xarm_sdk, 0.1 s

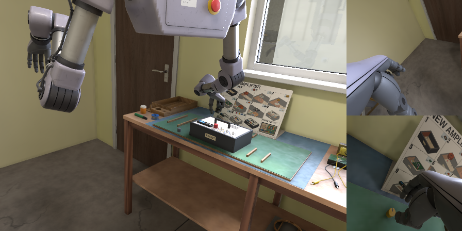R 399 -593 88, 0 0 -100, 4 -100 0, 30, tips 15 24 124, 22 69 125, 5 69 125, -11 40 66, -27 38 59. L 440 320 353, 0 0 -100, -100 0 0, 96, tips 15 12 123, 26 -105 124, 5 -106 125, -16 -106 122, -40 -102 103. Base. Camera -635 444 536, 77 -54 -32, -55 -83 7
right.set_servo_cartesian([399.1, -593.3, 87.5, -179.8, 0.1, 2.4])
right.set_gripper_position(268)
right.move_thumb(14.7, 24.1, 124.1)
right.move_index(22.5, 69.4, 125.5)
right.move_middle(5.0, 69.4, 125.1)
right.move_ring(-11.3, 39.9, 65.7)
right.move_little(-27.1, 37.6, 59.3)
left.set_servo_cartesian([439.8, 320.1, 353.2, 179.9, 0.1, -89.9])
left.set_gripper_position(850)
left.move_thumb(15.0, 12.0, 123.1)
left.move_index(25.9, -105.5, 124.4)
left.move_middle(5.0, -106.2, 125.3)
left.move_ring(-16.1, -106.3, 121.7)
left.move_little(-39.7, -102.0, 103.2)
base.move(0.0, 0.0, 0.0)

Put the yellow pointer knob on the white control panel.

right.set_servo_cartesian([399.2, -591.6, 79.2, -180.1, -0.1, 2.4])
right.set_gripper_position(272)
right.move_thumb(14.6, 23.5, 124.1)
right.move_index(22.8, 70.1, 124.7)
right.move_ring(-11.4, 39.9, 65.8)
right.move_little(-27.5, 38.4, 58.5)
left.set_servo_cartesian([439.6, 320.3, 353.4, 179.8, 0.0, -89.9])
left.move_index(25.9, -105.4, 124.4)
base.move(0.0, -0.1, 0.0)
